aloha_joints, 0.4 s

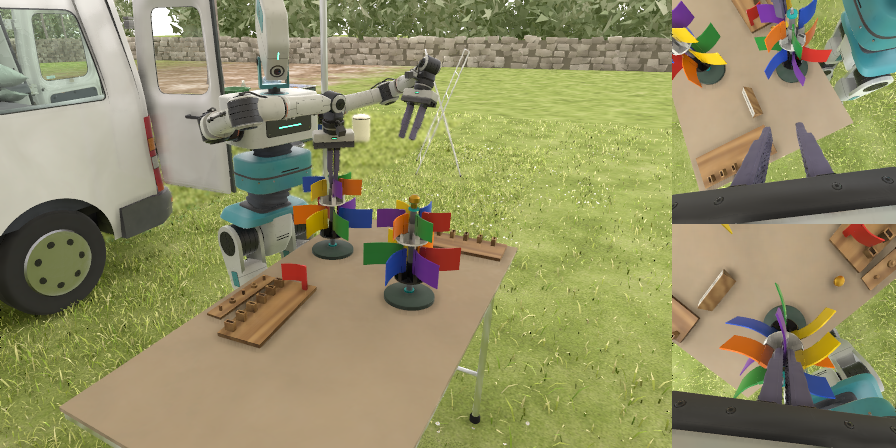R joints 107 18 -92 104 -67 84 123, 352 4 1058, -10 8 -99, -61 -79 -1, 5. L joints 114 74 -89 94 -57 104 -62, 399 340 1159, -3 -42 -91, -100 5 1, 38. Torso joints 402. Base. Camera 1439 -1085 1527, -65 66 -38, 71 70 -1
[1.995, 1.293, -1.552, 1.644, -0.990, 1.815, -1.091, 0.29, 1.871, 0.307, -1.612, 1.820, -1.174, 1.472, 2.154, 0.04, 0.402, 0.000, 0.000, 0.000]

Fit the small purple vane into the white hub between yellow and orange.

[1.995, 1.293, -1.552, 1.645, -0.990, 1.815, -1.091, 0.29, 1.855, 0.307, -1.626, 1.829, -1.194, 1.455, 2.157, 0.00, 0.402, 0.000, 0.000, 0.000]
